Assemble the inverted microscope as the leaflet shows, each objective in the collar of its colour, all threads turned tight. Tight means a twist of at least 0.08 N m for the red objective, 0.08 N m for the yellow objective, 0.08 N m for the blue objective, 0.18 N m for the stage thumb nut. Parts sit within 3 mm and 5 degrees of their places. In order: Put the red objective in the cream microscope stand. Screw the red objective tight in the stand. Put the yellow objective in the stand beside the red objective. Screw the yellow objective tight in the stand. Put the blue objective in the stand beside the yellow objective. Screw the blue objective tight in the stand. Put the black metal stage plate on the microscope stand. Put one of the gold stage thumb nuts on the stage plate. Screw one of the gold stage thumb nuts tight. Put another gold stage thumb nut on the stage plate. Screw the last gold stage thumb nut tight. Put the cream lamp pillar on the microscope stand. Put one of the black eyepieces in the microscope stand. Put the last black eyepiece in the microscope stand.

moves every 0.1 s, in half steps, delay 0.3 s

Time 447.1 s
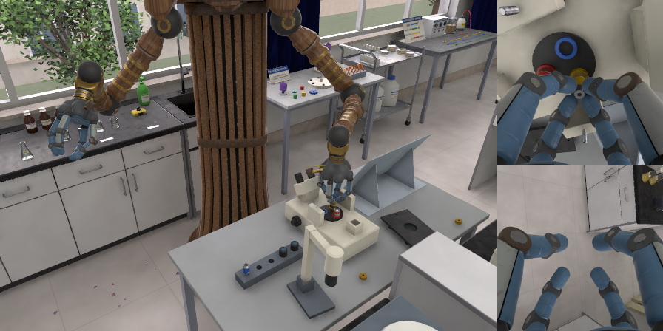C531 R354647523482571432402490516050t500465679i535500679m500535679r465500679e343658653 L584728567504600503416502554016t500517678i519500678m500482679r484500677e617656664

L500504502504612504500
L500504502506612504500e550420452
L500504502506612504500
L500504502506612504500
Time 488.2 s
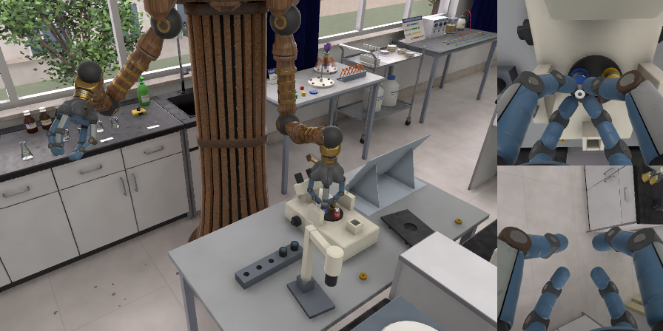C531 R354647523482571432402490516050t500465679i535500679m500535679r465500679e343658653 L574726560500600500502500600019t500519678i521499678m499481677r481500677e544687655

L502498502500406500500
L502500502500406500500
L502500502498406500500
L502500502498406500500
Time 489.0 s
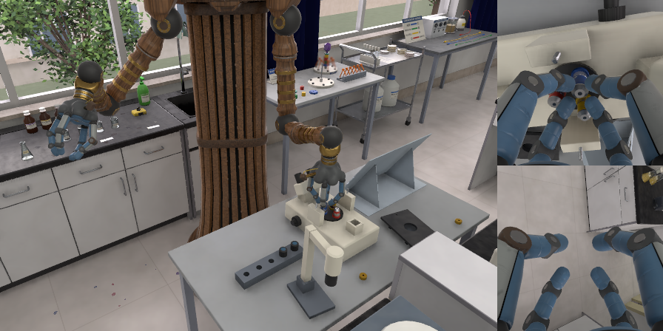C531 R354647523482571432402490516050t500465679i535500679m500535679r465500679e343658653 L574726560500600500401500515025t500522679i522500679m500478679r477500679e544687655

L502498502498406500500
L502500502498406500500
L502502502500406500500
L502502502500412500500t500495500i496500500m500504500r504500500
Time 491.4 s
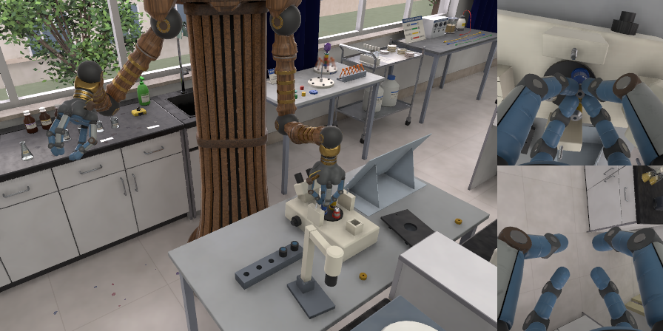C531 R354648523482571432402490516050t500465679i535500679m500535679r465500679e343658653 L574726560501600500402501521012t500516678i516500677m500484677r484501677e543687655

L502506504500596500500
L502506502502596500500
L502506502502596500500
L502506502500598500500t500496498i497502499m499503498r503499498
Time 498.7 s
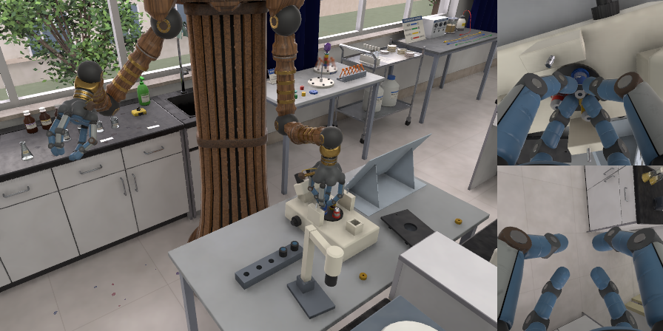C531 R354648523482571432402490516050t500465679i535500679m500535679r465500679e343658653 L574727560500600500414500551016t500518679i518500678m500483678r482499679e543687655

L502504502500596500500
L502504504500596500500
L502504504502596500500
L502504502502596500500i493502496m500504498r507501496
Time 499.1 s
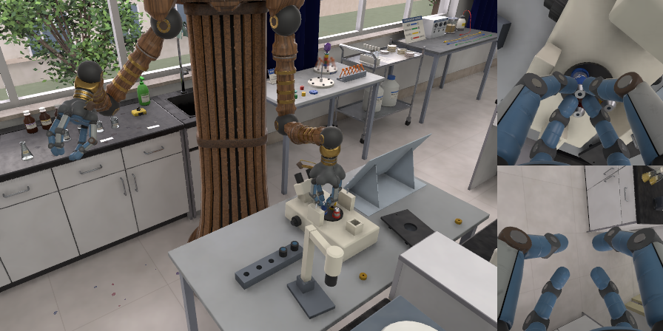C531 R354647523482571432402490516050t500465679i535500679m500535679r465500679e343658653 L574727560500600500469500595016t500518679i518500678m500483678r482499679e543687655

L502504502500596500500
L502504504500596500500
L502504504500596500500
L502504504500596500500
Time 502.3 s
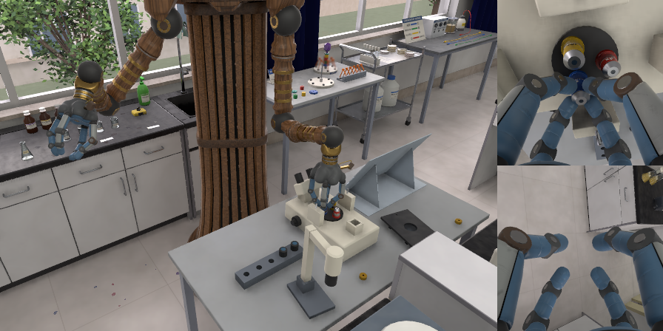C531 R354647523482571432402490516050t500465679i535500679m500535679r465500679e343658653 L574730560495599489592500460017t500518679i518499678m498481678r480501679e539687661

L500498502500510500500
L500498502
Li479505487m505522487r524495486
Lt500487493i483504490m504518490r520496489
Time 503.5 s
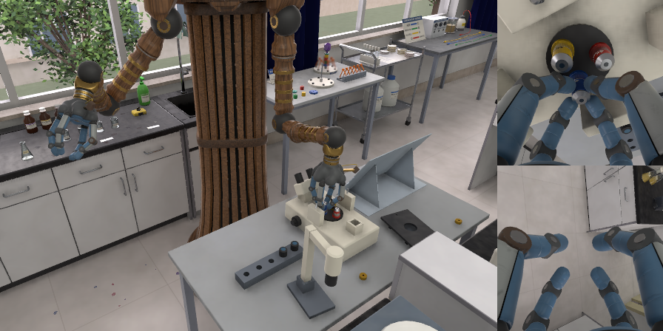C531 R354647523482571432402490516050t500465679i535500679m500535679r465500679e343658653 L574730560493599490582500443023t500521679i520498678m497479678r478502679e540687660

Lr497498501
hold
Lr497498501
L500496502m501500500
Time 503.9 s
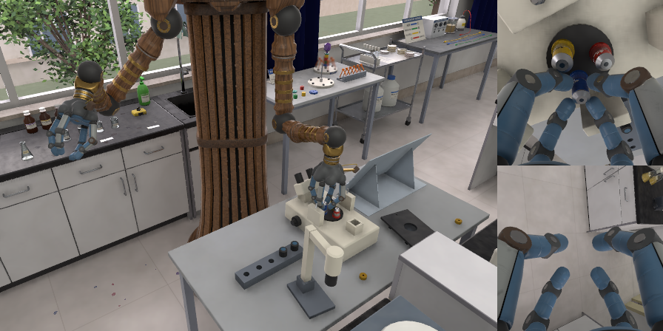C531 R354647523482571432402490516050t500465679i535500679m500535679r465500679e343658653 L574730560493599490582500443031t500526679i525499678m499475679r476501678e540687660

L500494502r496498501
L502492502
L502468502
L502444500t500502500i503501500m500497500r497500500
L502454498t500508500i508501500m500491500r493501499
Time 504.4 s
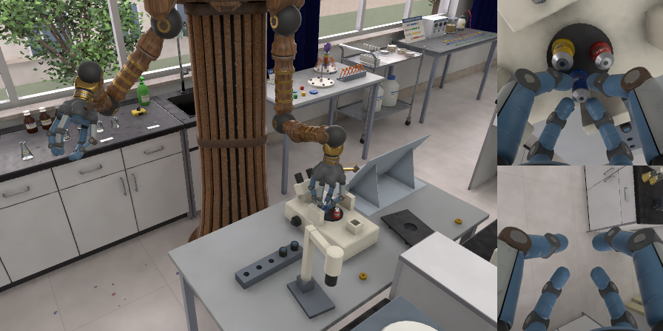C531 R354647523482571432402490516050t500465679i535500679m500535679r465500679e343658653 L574729560493599490582500443031t500526679i525499678m500475679r473499679e540687660

L504478496t500513500i513501500m500486500r489501499
L504490496t500511500i512500501m500488500r490501500
L504492496
L504492494
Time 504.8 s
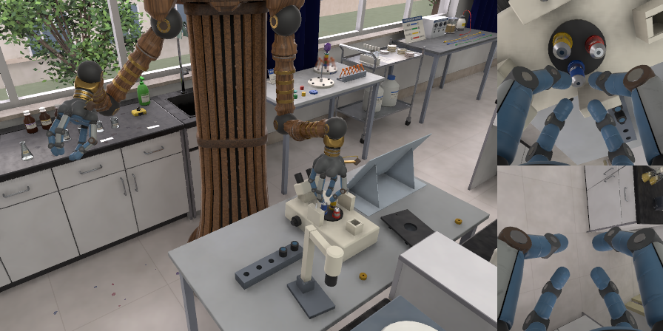C531 R354648523482571432402490516050t500465679i535500679m500535679r465500679e343658653 L574720559494599490582499443046t500533679i532500678m500468679r467500678e542687657

L504492494i501500500
L504492496
L504490496
L504490494
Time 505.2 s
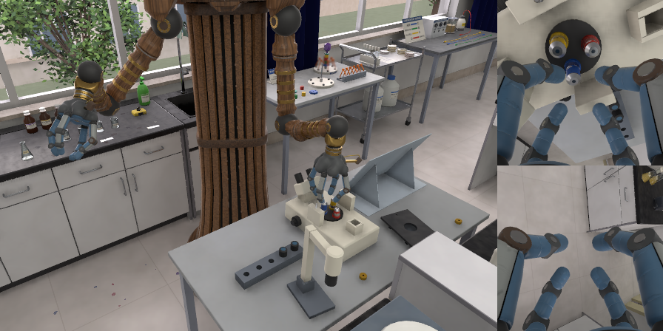C531 R354647523482571432402490516050t500465679i535500679m500535679r465500679e343658653 L574718558493599490582500443059t500539679i540500679m500460679r461500679e543687655

L504490494
L504490494e516498491
L504492494e520498493
L506492494e522498493
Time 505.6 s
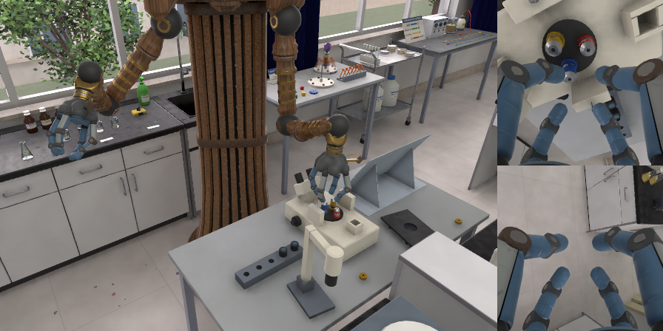C531 R354647523482571432402490516050t500465679i535500679m500535679r465500679e343658653 L575716556494599490582500443059t500539679i540500679m500460679r461500679e545687653

L506490494e524498493
L504486490498500502500e530496493
L503484486e538494494
L504488490e544494498
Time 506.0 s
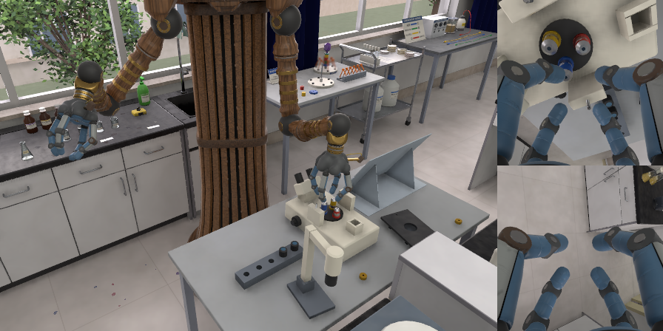C531 R354648523482571432402490516050t500465679i535500679m500535679r465500679e343658653 L575715555494599490582500443059t500539679i540500679m500460679r461500679e547686652

L506494500e544494504
L506490502500500500500e558492508
L502480502e584484513
L502478510e591480516
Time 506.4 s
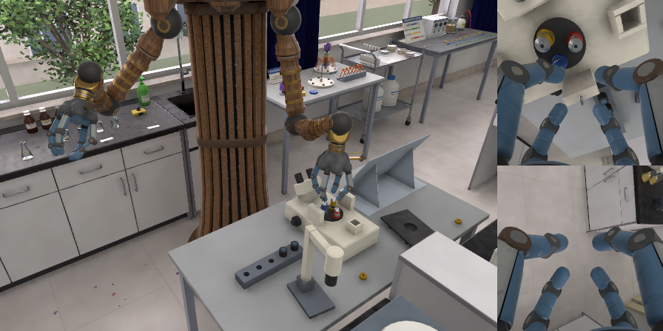C531 R354648523482571432402490516050t500465679i535500679m500535679r465500679e343658653 L576712552493599490582499443059t500539679i540500679m500460679r461500679e554685651

L501478514e572482511
L500474510e556482502
L498472506e556478496
L500472504e556476496
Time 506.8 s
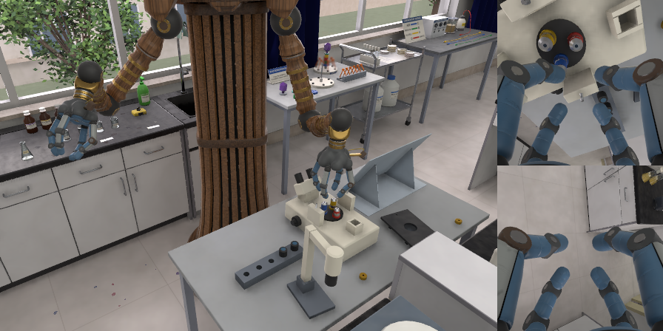C531 R354648523482571432402490516050t500465679i535500679m500535679r465500679e343658653 L576709553494599490582499443059t500540679i540500679m500460679r461500679e569683655

L500472506e554476496
L497472514e552476502
L493470532e551478516
L490476538e541480522
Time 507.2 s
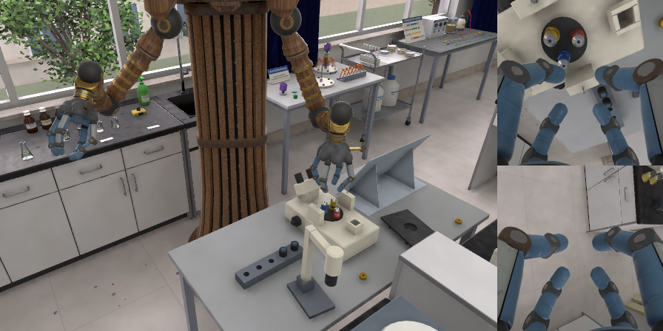C531 R354647523482571432402490516050t500465679i535500679m500535679r465500679e343658653 L576703554494599490582499443059t500540679i540500679m500460679r461500679e581679656

L495488524e522488511
hold
L500500500502500502500
hold
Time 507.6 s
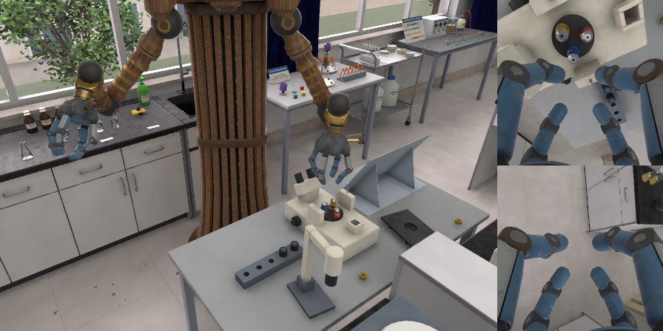C531 R354647523482571432402490516050t500465679i535500679m500535679r465500679e343658653 L574697560494599489582499443059t500540679i540500679m500460679r461500679e592674660

hold
hold
L502498502500498500500
L502500498498494500500
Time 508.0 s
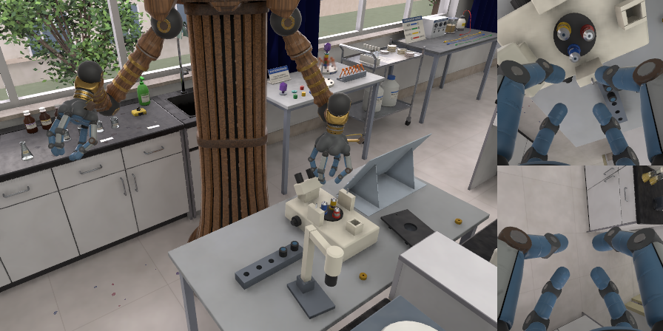C531 R354648523482571432402490516050t500465679i535500679m500535679r465500679e343658653 L574697560493599490582500443059t500540679i540500679m500460679r461500679e592674660

L504500494496488502500e496502500
L506502492496480504500
L510502488496474504500e494504500
L511502484494470504500e494502500
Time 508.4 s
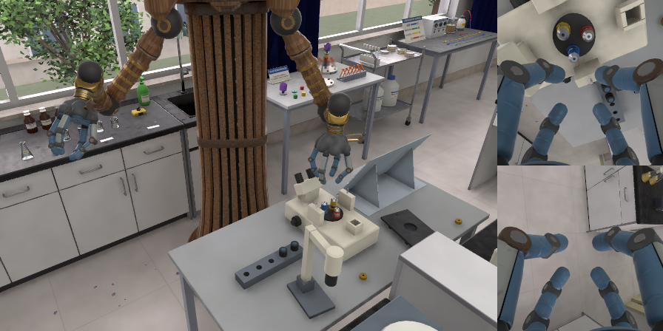C531 R354647523482571432402490516050t500465679i535500679m500535679r465500679e343658653 L574697559493599489584500446059t500540679i540500679m500460679r461500679e591674659

L515500483492466504500e492504502
L517502481492460506500e486506503
L519502479490456508500e484508503
L521502477490452510500e482508503
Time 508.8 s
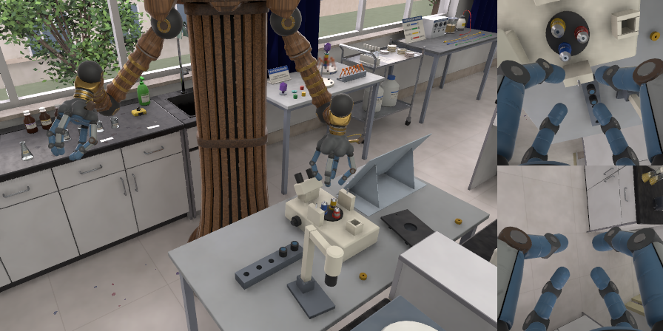C531 R354647523482571432402490516050t500465679i535500679m500535679r465500679e343658653 L577698555493598483595501468059t500540679i540500679m500460679r461500679e589675660

L525500475490448512500e482510503
L527500475488446512500e482510503
L529502475488444512500e480510505
L533500475487440514500e478510503
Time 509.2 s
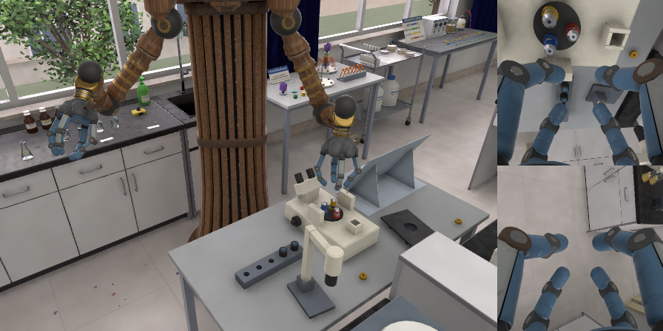C531 R354647523482571432402490516050t500465679i535500679m500535679r465500679e343658653 L581698549494596474600507504059t500540679i540500679m500460679r461500679e585677661

L535500475485440515500e476510503
L535500477485440515500e474510505
L539498480485440517500e476508503
L541498480483440519500e476510503
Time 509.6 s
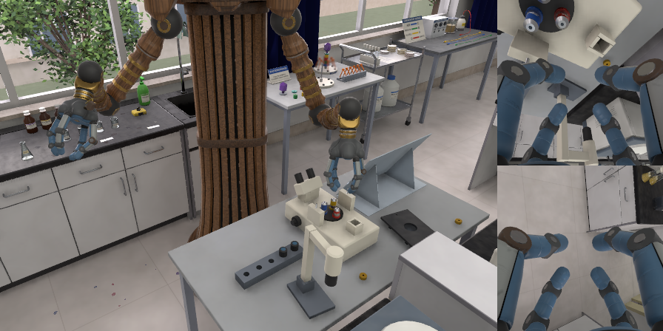C531 R354647523482571432402490516050t500465679i535500679m500535679r465500679e343658653 L587699544497594465590518540059t500540679i540500679m500460679r461500679e582679661

L541498482483442519500e476510503
L541498484483444517500e474508501
L541498488483444517500e474508501
L540500490483446519500e476508501
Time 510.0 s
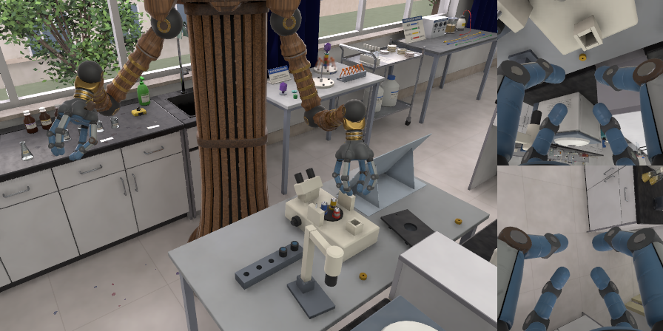C531 R354647523482571432402490516050t500465679i535500679m500535679r465500679e343658653 L596699538503589455560535572059t500540679i540500679m500460679r461500679e577681662

L538498492483450519500e478506499
L538498494485454517500e478506499
L536498495485458515500e480506499
L532498497485462515500e482506499
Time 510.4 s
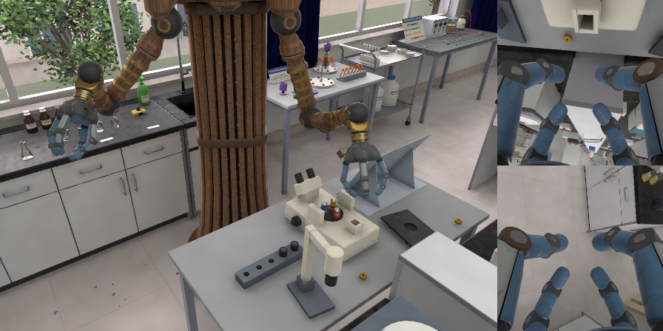C531 R354647523482571432402490516050t500465679i535500679m500535679r465500679e343658653 L606698534511584446515552584059t500540679i540500679m500460679r461500679e570683663

L530500499485466513500e484504499
L526500499487470514500e484504499
L524498501490474512500e488502498
L518498501492478508500e490502498
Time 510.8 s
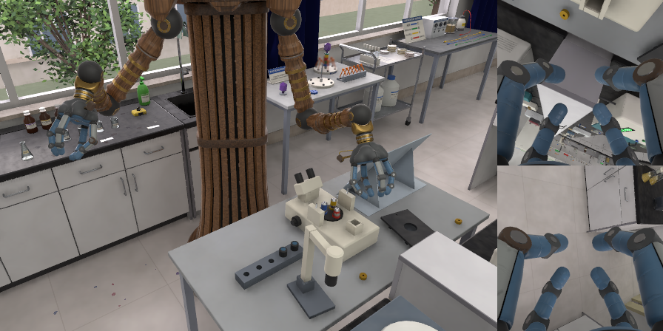C531 R354647523482571432402490516050t500465679i535500679m500535679r465500679e343658653 L613698533518580442484560578059t500540679i540500679m500460679r461500679e566684663

L516498503494482506500e492502500
L510500502494488506500e496502500
L508500502e498500500
L504498502498498500500e502500498
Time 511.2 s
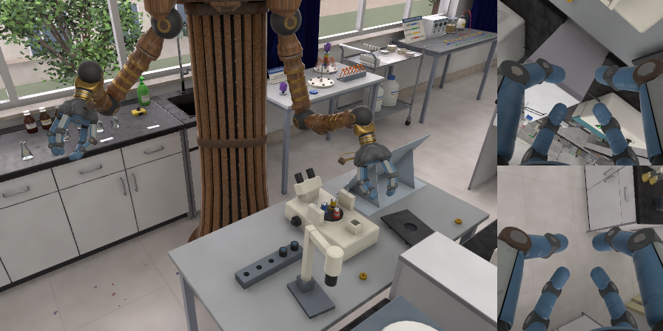C531 R354647523482571432402490516050t500465679i535500679m500535679r465500679e343658653 L618698532522577441466563570059t500540679i540500679m500460679r461500679e564685662

Le504500498
hold
L500500502500500500500
L502500504t500502500i502500500m500499500r498500500
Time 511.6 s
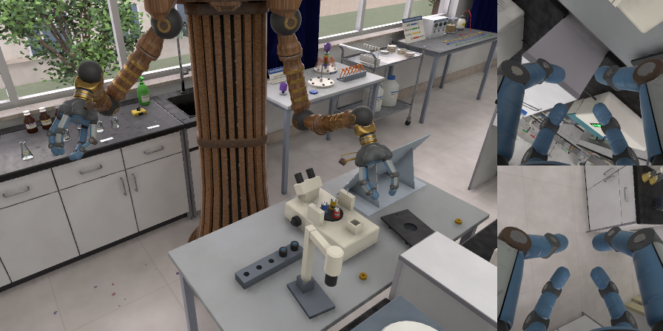C531 R354647523482571432402490516050t500465679i535500679m500535679r465500679e343658653 L618698532523577440463564568059t500540679i540500679m500460679r461500679e563685662

L516512511504488510500t500507500i507500500m500493500r493500500e510496492
L533530517507474524500t500512500i512500500m500488500r487500500e521492483
L549546524511464532500t500516500i516500500m500484500r484500500e535490479
L559552528513456537500t500517500i518500500m500482500r482500500
L565558531514450539500t500517500i518500500m500482500r482500500
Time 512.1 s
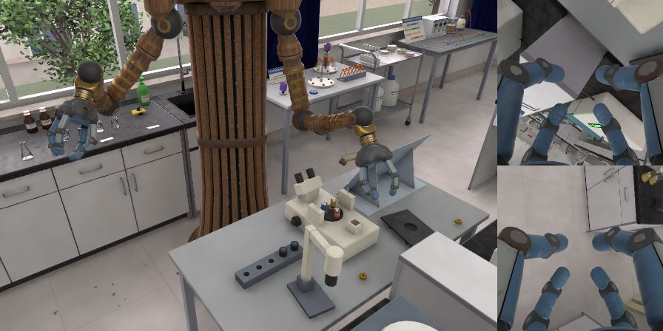C531 R354647523482571432402490516050t500465679i535500679m500535679r465500679e343658653 L620699533523578442459562567064t500542679i542500679m500458679r458500679e564685662

L573564535518442539500t500517500i518500500m500482500r482500500
L577570537520436539500t500517500i518500500m500482500r482500500
L576570539523432535500t500517500i518500500m500481500r482500500e575464469
L576570539525430531500t500515500i516500500m500483500r484500500e574460463
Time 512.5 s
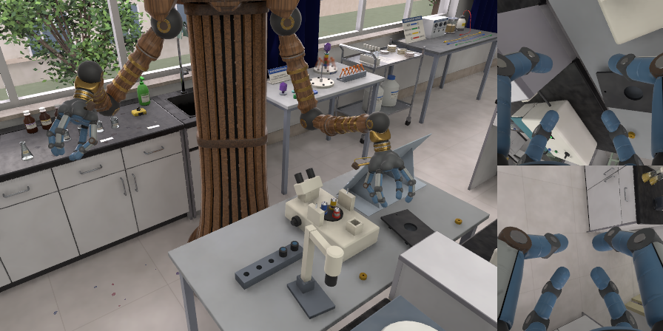C531 R354647523482571432402490516050t500465679i535500679m500535679r465500679e343658653 L631711539517588456425541552106t500563679i562500679m500438679r438500679e574682658

L579570537525430527500e568458455
L575572535525432521500e562456448
L565570533525440515500
L547566526520454509500
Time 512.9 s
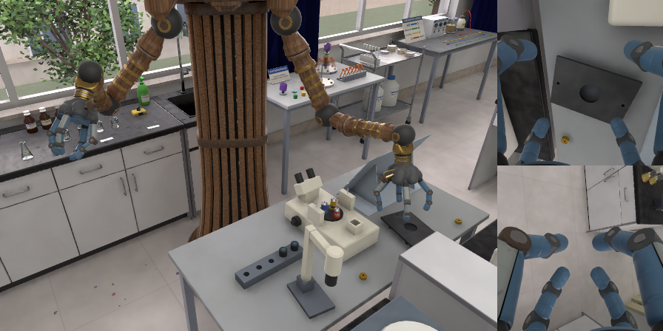C531 R354647523481571432402490516050t500465679i535500679m500535679r465500679e343658653 L650729549507598481400508504154t500587679i586500680m500413679r414500679e593672649

L525556515510476502500
L508542508502492500500
L500518504
hold
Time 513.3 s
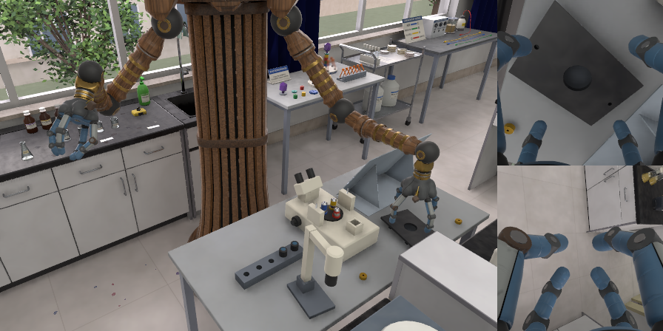C531 R354647523481571432402490516050t500465679i535500679m500535679r465500679e343658653 L662745555499600500406499465159t500589679i589500679m500410679r411500679e601664639

hold
hold
hold
hold
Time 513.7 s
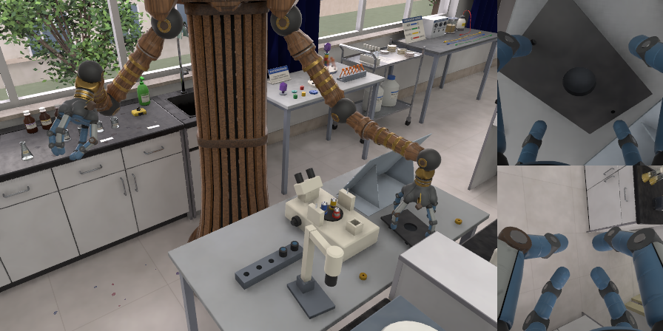C531 R354647523481571432402490516050t500465679i535500679m500535679r465500679e343658653 L663749555499600500407499463159t500589679i589500679m500410679r411500679e601664638

L498500502
hold
L498498502
hold
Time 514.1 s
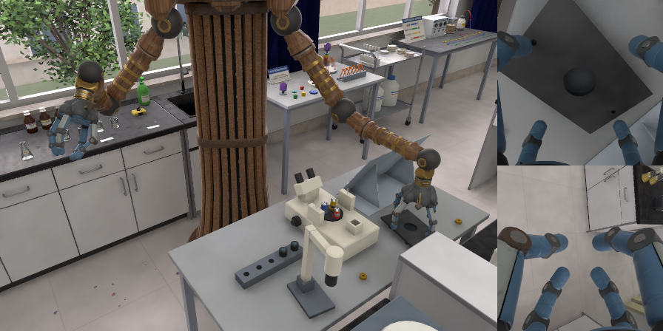C531 R354647523481571432402490516050t500465679i535500679m500535679r465500679e343658653 L663749555499600500407499463159t500589679i589500679m500410679r411500679e601665639

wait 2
Lt500503500i507500499m500498500r493500499
Lt500509501i522500497m500492501r479500497
Lt500514500i538500490m500485500r462500490
Lt500514500i540500485m500484500r461500486
Lt500508500i533500482m500489499r466500482
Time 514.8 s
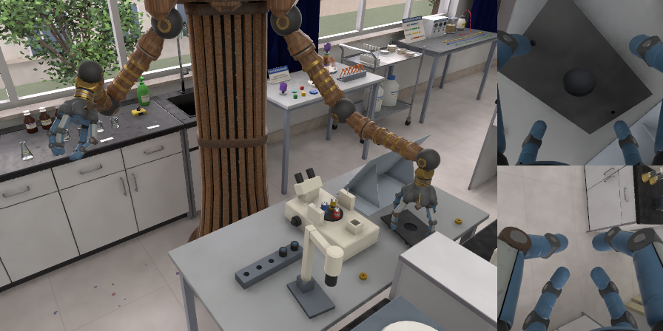C531 R354647523481571432402490516050t500465679i535500679m500535679r465500679e343658653 L663749555499600500407499464163t500591679i593500679m500409679r407500679e601665639

Lt500506499i520500487r480500487
hold
Lr496500497
Lt500498500m500501500
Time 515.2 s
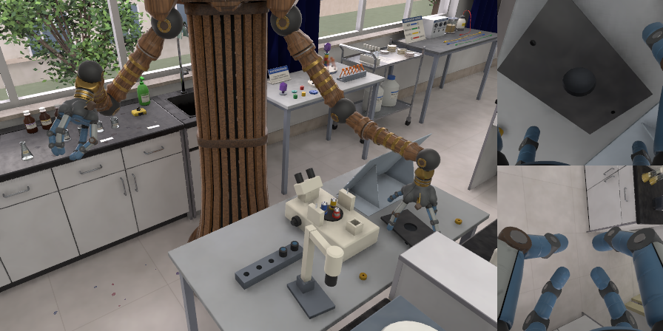C531 R354647523481571432402490516050t500465679i535500679m500535679r465500679e343658653 L663749555499600500407499464195t500607680i640500662m500391679r360500663e601665639

L498512502t500492500m500507500
L500528502502500498500t500487500m500512500
L500536500t500489500m500511500
L500534500t500492500m500511499
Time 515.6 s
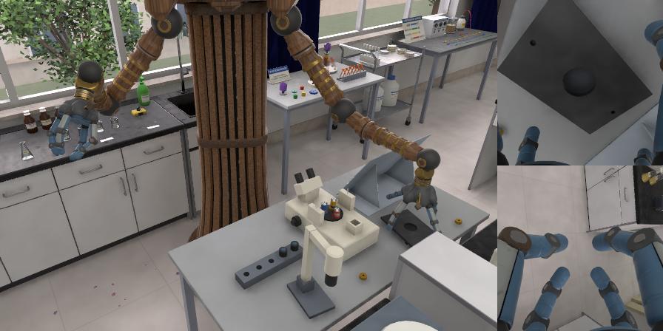C531 R354647523481571432402490516050t500465679i535500679m500535679r465500679e343658653 L663750555499600500407499463193t500606679i646500658m500393679r354500657e601665638

L500522502t500495500m500511500
L500508502t500495500m500511500
L500500502t500494500m500512500
Lt500493500m500511500
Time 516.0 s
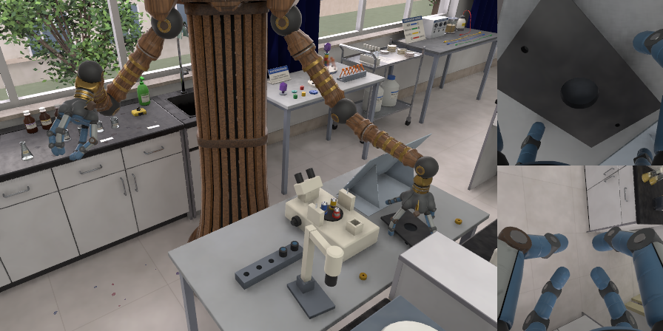C531 R354647523481571432402490516050t500465679i535500679m500535679r465500679e343658653 L663757555500600501407500463167t500594679i646500658m500407679r354500657e601664636

Lt500492500m500511500
Lt500492500m500510500
Lt500492500m500499500
Lt500499500
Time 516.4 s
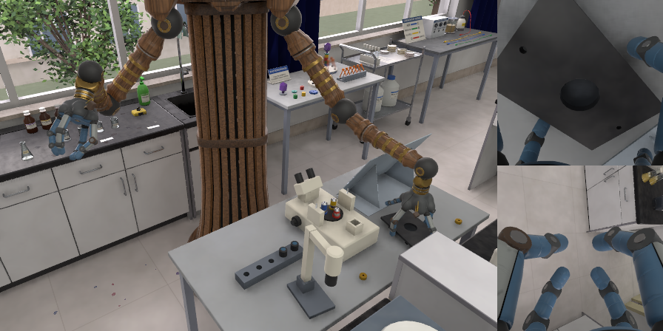C531 R354647523481571432402490516050t500465679i535500679m500535679r465500679e343658653 L663758555500600501407500464145t500586679i646500658m500421679r354500657e601664636

Lm500504500
L498498502t500491500i497500502m500522498r503500503
Lt500479499i494500505m500535495r507500506
Lt500475497i492500506m500541492r509500508
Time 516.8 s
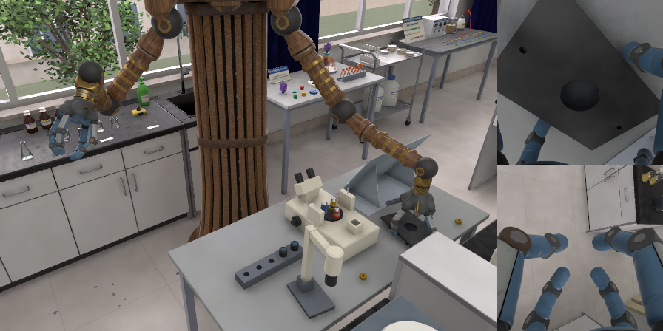C531 R354647523481571432402490516050t500465679i535500679m500535679r465500679e343658653 L663758555500600501407500463139t500580679i646500658m500421679r354500657e601664636

Li492500506r508500506
Lt500473496i492500506m500542491r508500506
Li492500505r508500506
Lt500474497i492500505r508500505
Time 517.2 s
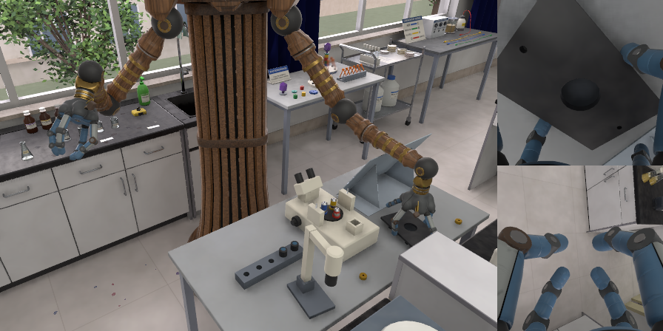C531 R354647523481571432402490516050t500465679i535500679m500535679r465500679e343658653 L663758555500600501407500463133t500578679i639500663m500425679r361500664e601664636

Li492500505r506500504
Li492500505
L498496502i491500505r505500503
L498480502i492500504r504500502
